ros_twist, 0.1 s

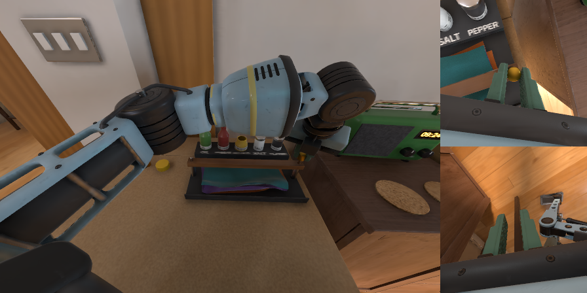R 269 -430 62, 1 0 -100, -100 -1 -1, 20. L 621 -66 108, 38 -6 -92, -18 -98 -1, 19. Base. Head 22 38. Camera 248 32 378, 73 29 -62, 37 -93 0

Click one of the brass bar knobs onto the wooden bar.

right_twist: {linear: {x: 0.000, y: 0.000, z: 0.000}, angular: {x: 0.00, y: 0.00, z: 0.00}}
right_gripper: {position: 0.020}
left_twist: {linear: {x: -0.003, y: -0.001, z: -0.010}, angular: {x: 0.00, y: 0.00, z: 0.00}}
left_gripper: {position: 0.000}
cmd_vel: {linear: {x: 0.000, y: 0.000}, angular: {z: 0.00}}
head: {pan: 0.00, tilt: 0.00}
